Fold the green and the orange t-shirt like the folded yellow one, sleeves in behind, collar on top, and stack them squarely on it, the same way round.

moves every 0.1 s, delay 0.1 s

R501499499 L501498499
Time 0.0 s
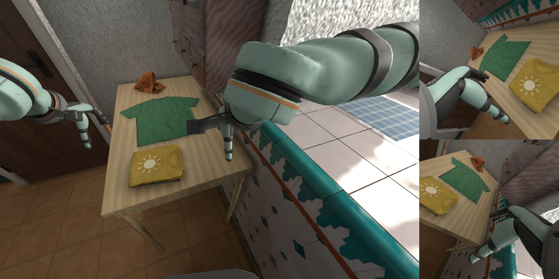C545 R510563312500600500491500600081t513490603i518589604m503590605e586513296 L423572328500600500509500400081t513510603i518411604m503411605e372549256 E495536

E509501
E531502
E564504
E596505
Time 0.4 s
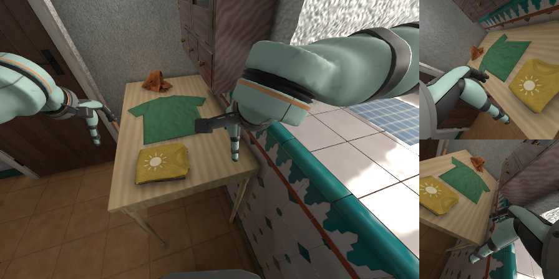C545 R515563312500600500498500600081t513490603i518589604m503590605e591513290 L430572333500600500502500400081t513510603i518411604m503411605e375549265 E499537

E622507
E637508
E638508
E627507
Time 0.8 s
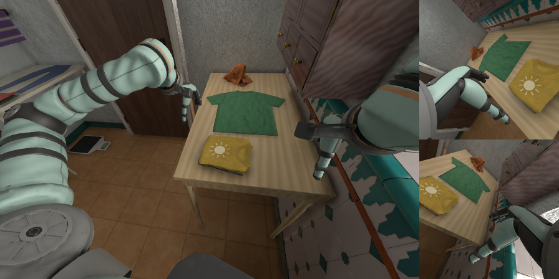C546 R554562294500600500548500588081t513490603i518589604m503590605e609513238 L491572354500600500452500412081t513510603i518411604m503411605e409549322 E529538

E602506
E568504
hold
hold
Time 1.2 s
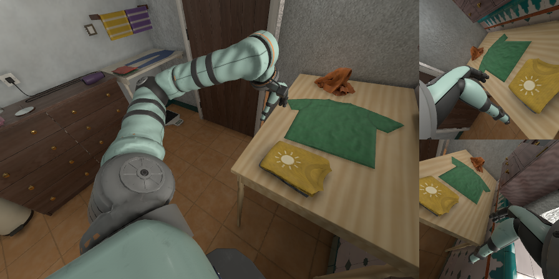C545 R576563266500600500580500560081t513490603i518589604m503590605e603513192 L543572347500600500420500440081t513510603i518411604m503411605e455549352 E553540

hold
hold
hold
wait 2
B499502499
